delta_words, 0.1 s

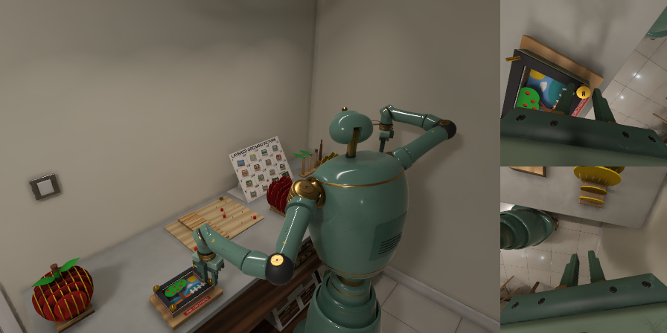R 713 663 1544, 0 100 0, 37 0 93, 18. L -171 882 837, 0 100 0, 86 0 -50, 34. Base. Camera 952, -1 44 90, 100 2 0

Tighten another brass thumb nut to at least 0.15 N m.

R right 0 L right 0 ccw 29 B500500500
